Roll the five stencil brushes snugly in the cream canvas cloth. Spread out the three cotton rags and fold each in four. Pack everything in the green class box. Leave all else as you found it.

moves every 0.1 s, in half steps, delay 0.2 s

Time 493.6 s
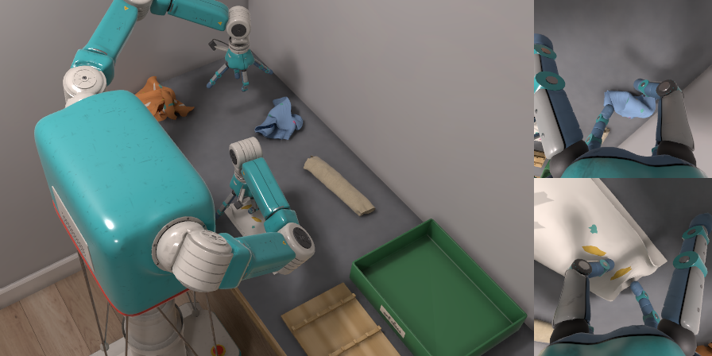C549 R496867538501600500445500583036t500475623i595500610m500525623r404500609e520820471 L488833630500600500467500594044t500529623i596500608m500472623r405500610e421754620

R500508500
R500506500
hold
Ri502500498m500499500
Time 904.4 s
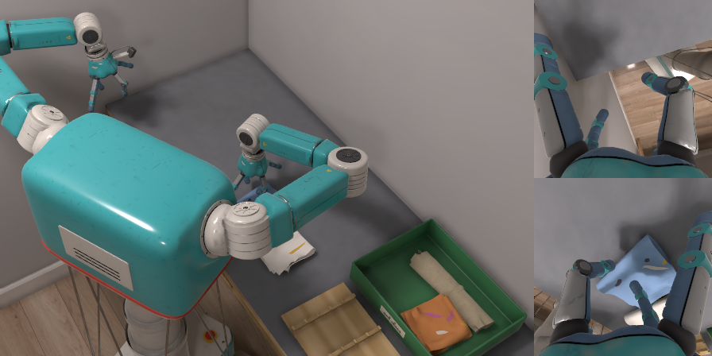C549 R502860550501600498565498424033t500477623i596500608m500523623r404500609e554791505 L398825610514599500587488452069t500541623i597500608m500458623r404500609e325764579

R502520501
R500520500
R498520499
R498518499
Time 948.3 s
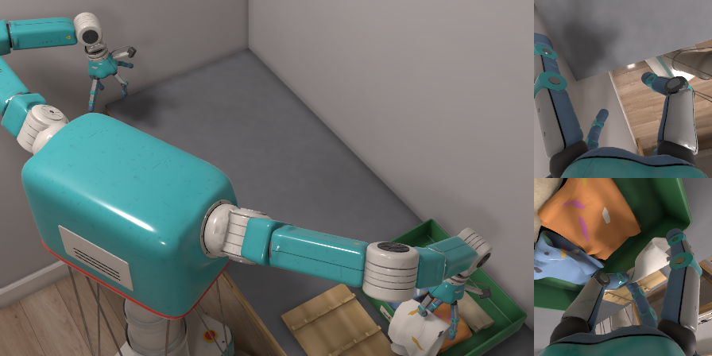C549 R604841441477596485418472450000t500501620i575500622m500514620r424500622e562755414 L398825610514599500587488452069t500541623i597500608m500458623r404500609e325764579

R521508514
R521510514497500501500
R521510514
R521512514499500502500
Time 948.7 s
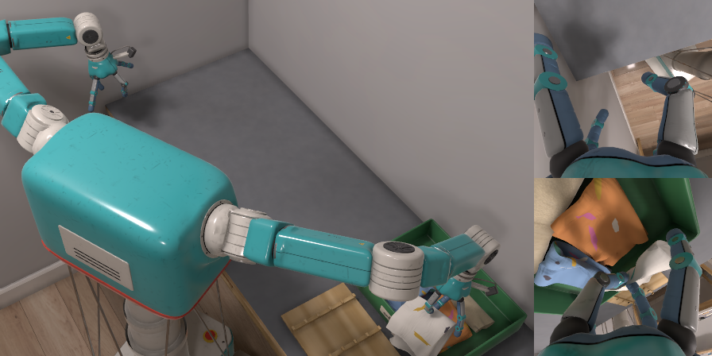C549 R608844444475595483419470450000t500501620i575500622m500514620r424500622e566761418 L398825610514599500587488452069t500541623i597500608m500458623r404500609e325764579

R519512513
R519512513
R519510513
R519512513
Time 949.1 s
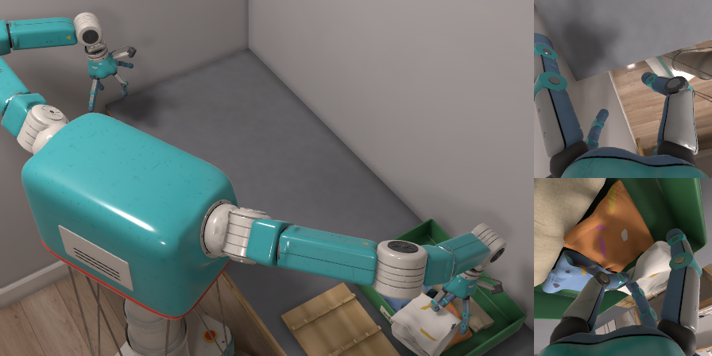C549 R613846447474595482419468450000t500501620i575500622m500514620r424500622e570767422 L398825610514599500587488452069t500541623i597500608m500458623r404500609e325764579

R517512512501500498500
R518512510501500496500
R519512511504500495500
R519514513504500495500
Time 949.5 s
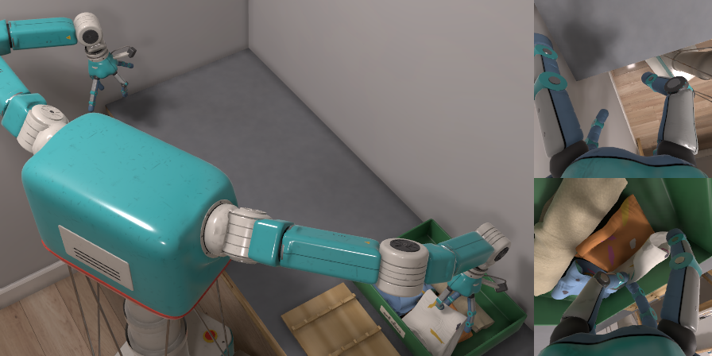C549 R617849450474595483419469450000t500501620i575500622m500514620r424500622e572771427 L398825610514599500587488452069t500541623i597500608m500458623r404500609e325764579

R519514513504500495500
R517512512505500493500
R517510512505500491500
R516510510505500491500
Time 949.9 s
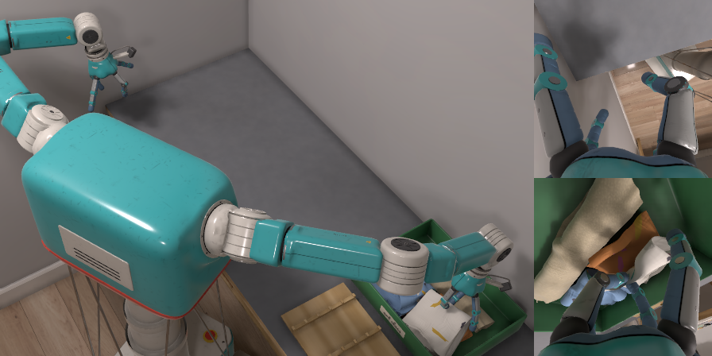C549 R621853452478596485418473449000t500501620i575500622m500514620r424500622e573775430 L398825610514599500587488452069t500541623i597500608m500458623r404500609e325764579

R512510508505500493500
R507504505
hold
hold
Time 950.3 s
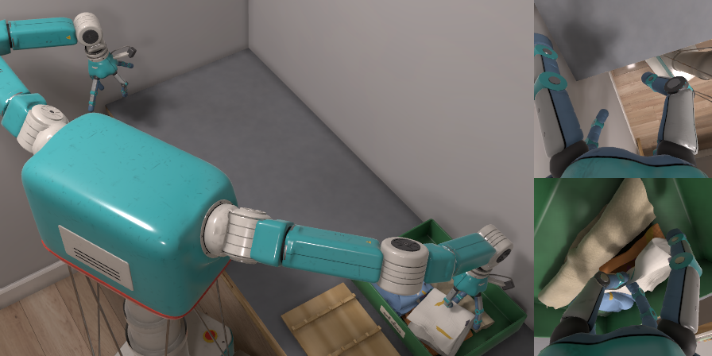C549 R624855455483598488417479449000t500501620i575500622m500514620r424500622e573777431 L398825610514599500587488452069t500541623i597500608m500458623r404500609e325764579

hold
R499502497503500497500
R497504497507500492500
R495504496507500492500
R495504496505500491500
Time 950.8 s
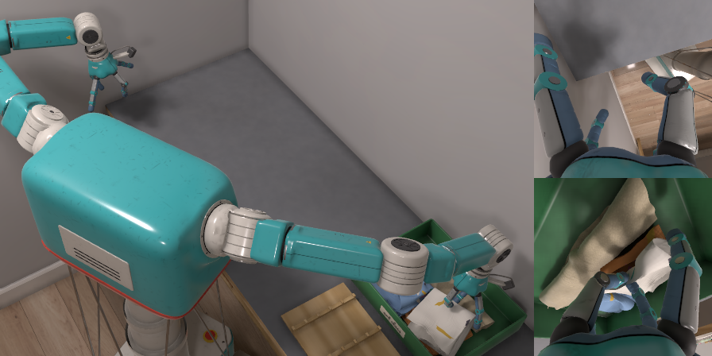C549 R625856455484598489417481448000t500501620i575500622m500514620r424500622e573777431 L398825610514599500587488452069t500541623i597500608m500458623r404500609e325764579

R498502499504500495500
R498500499
hold
hold
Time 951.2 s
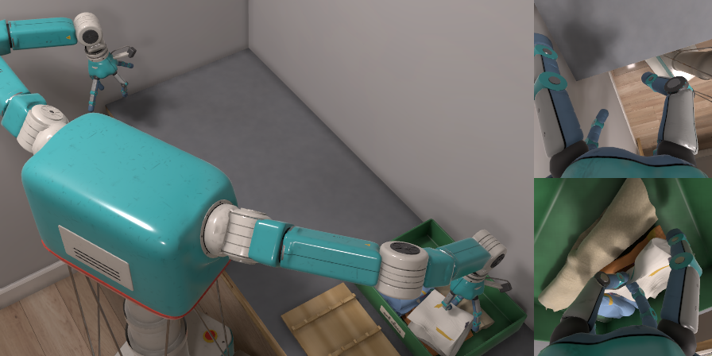C549 R624857454490599493416488448000t500501620i575500622m500514620r424500622e572774427 L398825610514599500587488452069t500541623i597500608m500458623r404500609e325764579

Rt500499498i498500502m500502501r503500502
Rt500494500m500507502
hold
Rt500493500m500507501
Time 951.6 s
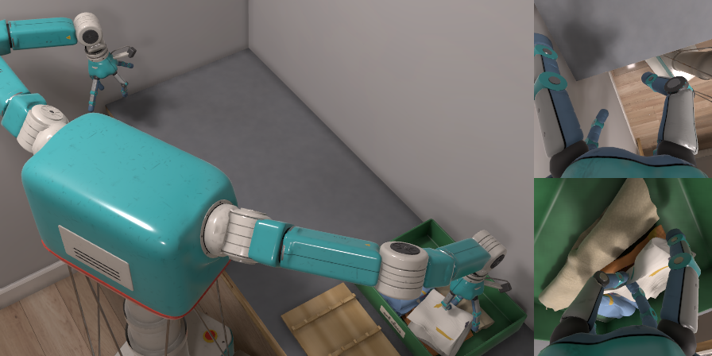C549 R624857454490599493416488447002t500499620i575500622m500515621r425500622e572774427 L398825610514599500587488452069t500541623i597500608m500458623r404500609e325764579

Rt500492502i499500500m500507501
Rt500490502m500507501
Rt500489503m500507501
Rt500491502m500507501
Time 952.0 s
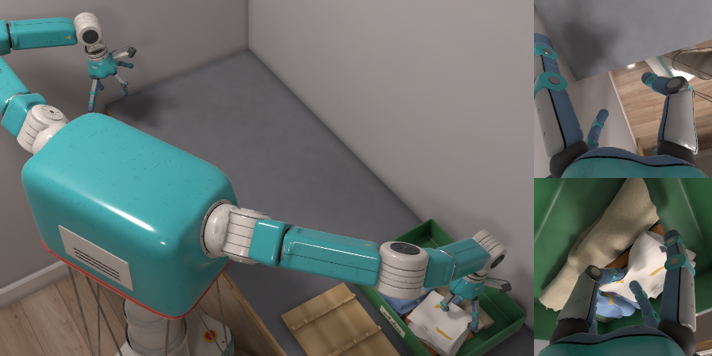C549 R624857454490599493416488448019t500491621i573500624m500523622r427500623e572774427 L398825610514599500587488452069t500541623i597500608m500458623r404500609e325764579

Rm500507500
Rm500507500
Rm500506500
hold
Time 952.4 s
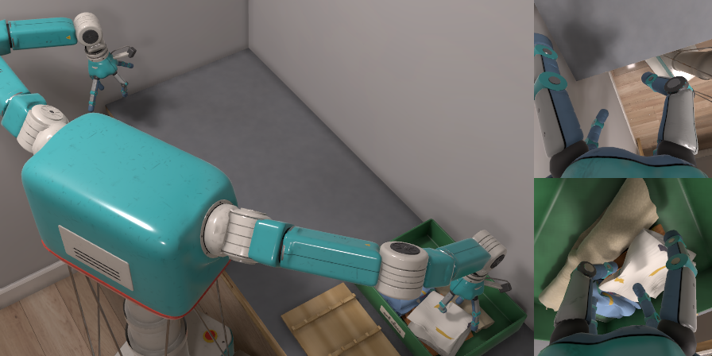C549 R624857454490599493416488448037t500481623i573500623m500531623r427500623e572774427 L398825610514599500587488452069t500541623i597500608m500458623r404500609e325764579

R500496500
R500488500
R502480501501500498500
R502468501501500496500
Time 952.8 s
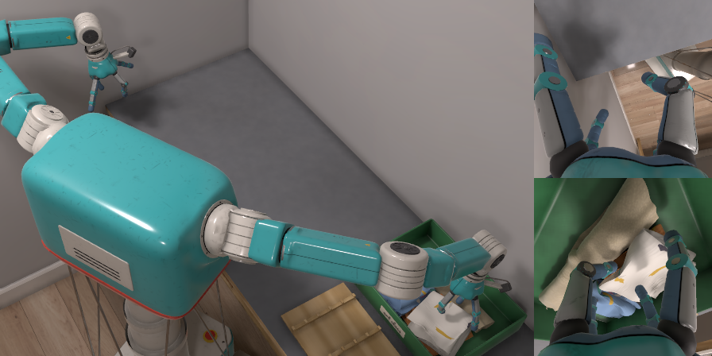C549 R624857454490599493416488448042t500480623i573500623m500536623r427500623e572774427 L398825610514599500587488452069t500541623i597500608m500458623r404500609e325764579

R500458500501500496500
R497452501503500497500
R497452501503500497500
R493454502503498497500
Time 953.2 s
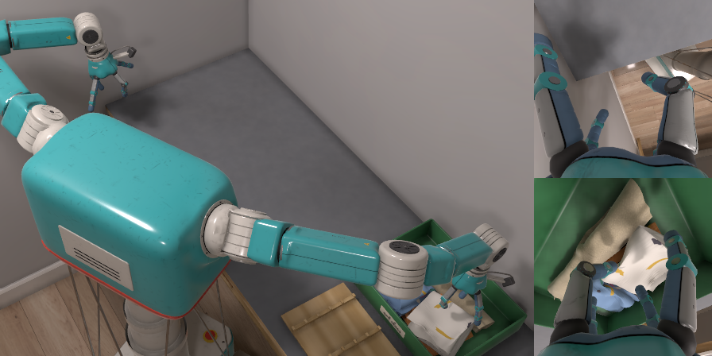C549 R624850455492599494415490448042t500480623i573500623m500536623r427500623e571771425 L398825610514599500587488452069t500541623i597500608m500458623r404500609e325764579

R488454504503498497500
R481456506503496497500
R474460508501494496500
R471466511501492496500
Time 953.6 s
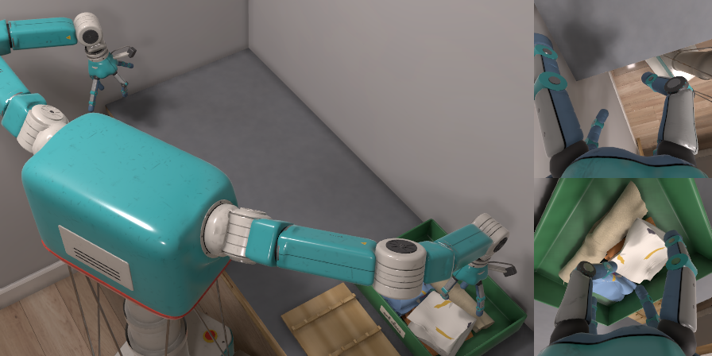C549 R622840456495600497416494446042t500480623i573500623m500536623r427500623e568763420 L398825610514599500587488452069t500541623i597500608m500458623r404500609e325764579

R468468512503492497500
R466468512503492497500
R466468512503492497500
R468468512503490499500
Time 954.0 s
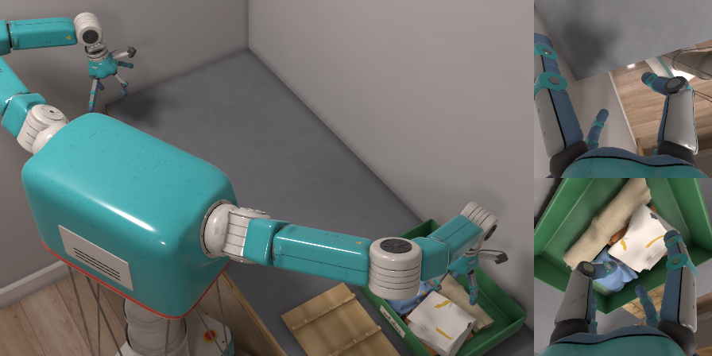C549 R616834458497600498419497442042t500480623i573500623m500536623r427500623e565758417 L398825610514599500587488452069t500541623i597500608m500458623r404500609e325764579

R471470511501492498500
R473474510501494498500
R480480508503494499500
R489490502
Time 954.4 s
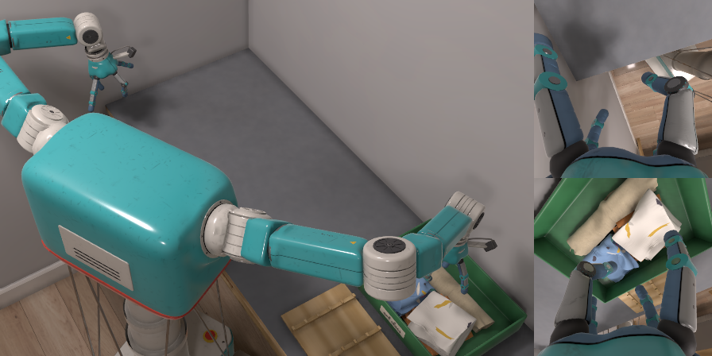C549 R610828461500600499423499437042t500480623i573500623m500536623r427500623e562753414 L398825610514599500587488452069t500541623i597500608m500458623r404500609e325764579

hold
hold
R501498498
R498496499t500489500i523500485m500496500r476500485
R492494504t500479500m500505500r479500487
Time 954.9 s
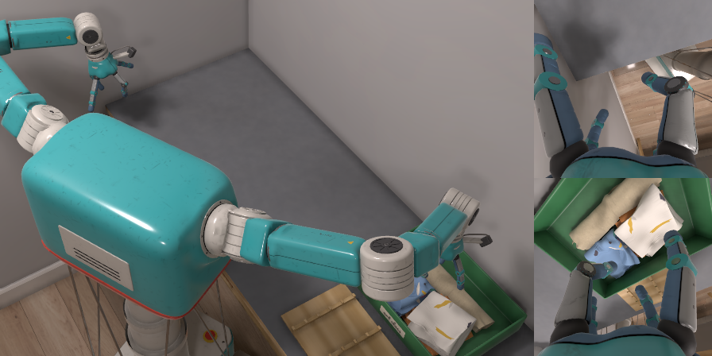C549 R608826462500600500424500435042t500480623i573500623m500536623r427500623e560751413 L398825610514599500587488452069t500541623i597500608m500458623r404500609e325764579

R484490509t500473500m500514500r482500487
R471486515498500499500t500472500i508500494m500522500r493500494
R462482523497502501500t500477500i502500498m500522500
R452480528i501500499
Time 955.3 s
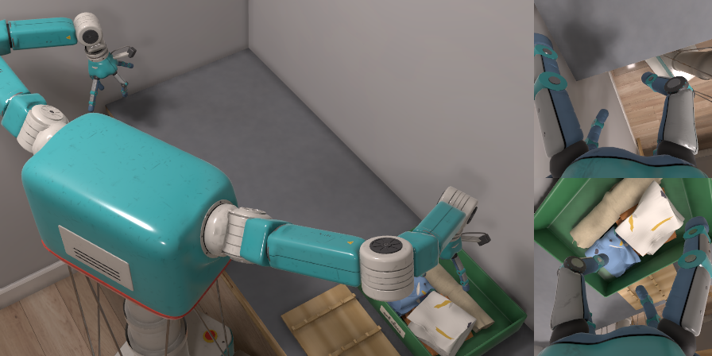C549 R606825463500600500424500435065t500461624i593500611m500540623r409500613e560751413 L398825610514599500587488452069t500541623i597500608m500458623r404500609e325764579

R445478532499502502500
R440474534i501500500r497500497
R439474536499502502500
R439478536
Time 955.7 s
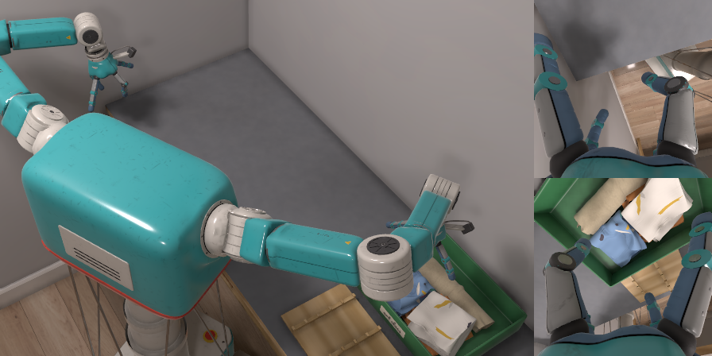C549 R596822469499600499423498436108t500439624i595500609m500560623r406500610e559749412 L398825610514599500587488453069t500541623i597500608m500458623r404500609e325764579

R438482538497500503500
R439486540r497500497
R439490542
R439492542499500502500
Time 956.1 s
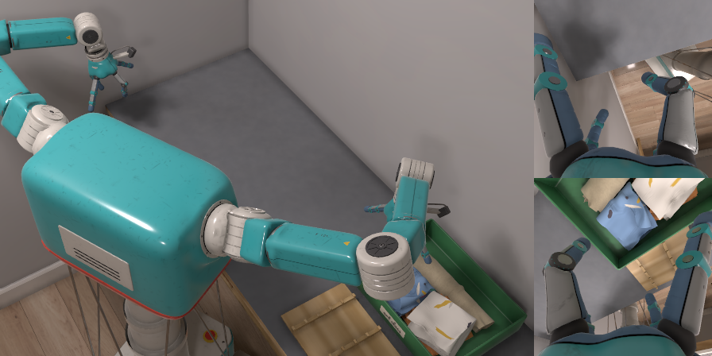C549 R583817478498600498423497437109t500438624i596500608m500561623r406500610e560750413 L397825610514599500587488452069t500541623i597500608m500458623r404500609e325764579

R439494540499500504500
R439494540
R439492542499500502500e526522541
R439492540499500502500e524518546
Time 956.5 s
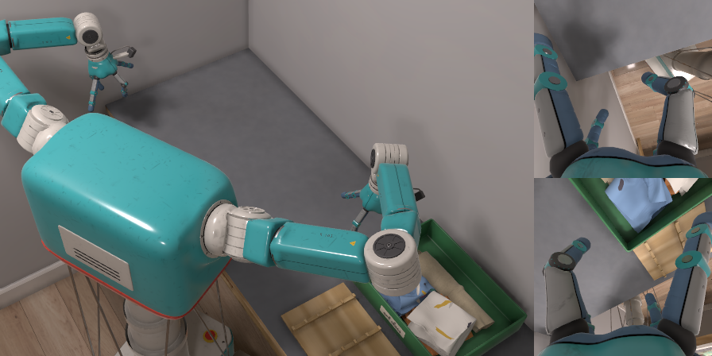C549 R569816489496600496423494437110t500438624i596500609m500561623r406500610e566756420 L398825610514599500587488452069t500541623i597500608m500458623r404500609e325764579

R444494540499500502500e523522548
R451496532499500504500
R459494526
R470494519
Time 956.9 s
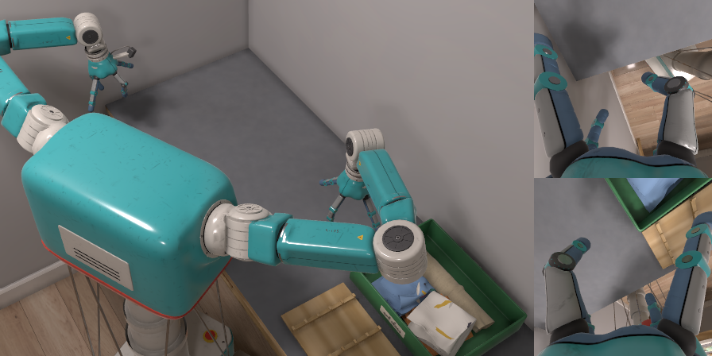C549 R557815497495600496423493437110t500438624i596500609m500561623r406500610e570759428 L397826610514599500587488453069t500541623i597500608m500458623r404500609e325764579

R478496514
hold
R497498501
hold
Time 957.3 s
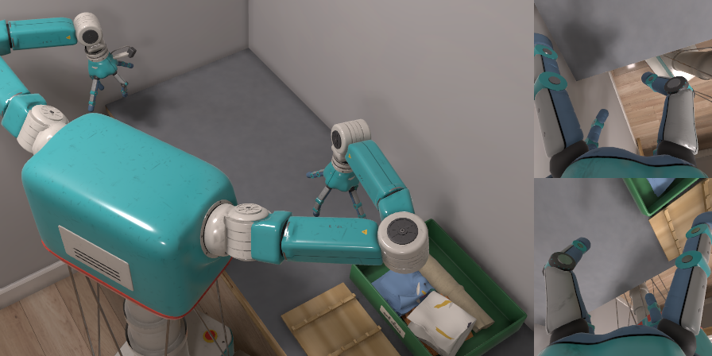C549 R550815502493600495423492437110t500438624i596500609m500561623r406500610e573762435 L398825610514599500587488452069t500541623i597500608m500458623r404500609e325764579

hold
hold
hold
hold
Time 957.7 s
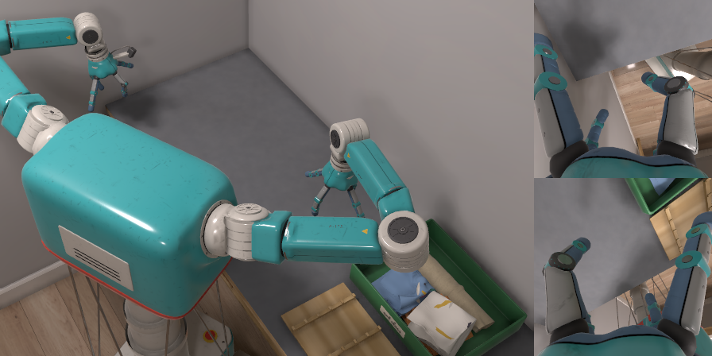C549 R550815502493600496423492437110t500438624i596500609m500561623r406500610e573762435 L398825610514599500587488452069t500541623i597500608m500458623r404500609e325764579

hold
hold
hold
hold
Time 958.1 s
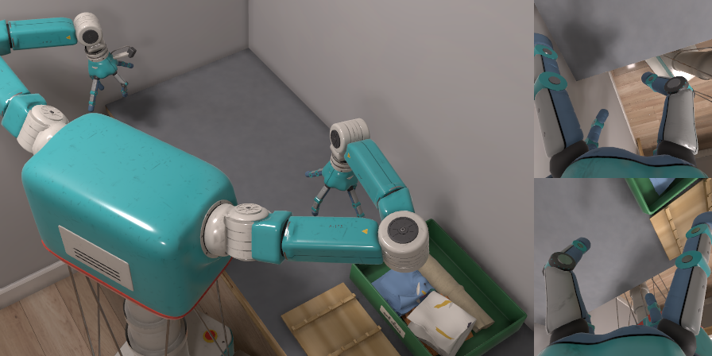C549 R550815502493600496423492437110t500438624i596500609m500561623r406500610e573762435 L398825610514599500587488452069t500541623i597500608m500458623r404500609e325764579

done
